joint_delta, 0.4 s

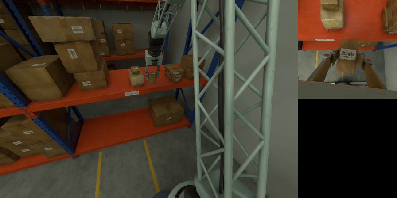R joints 3 25 101 -2 34 4, 868 -55 1252, 35 -4 -94, -11 -99 0, 68. Torso joints 208. Base. Head -15 38. Camera 64 188 1651, 76 -20 -62, -26 -97 0

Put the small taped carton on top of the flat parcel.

R480546376508545490495 B500500500
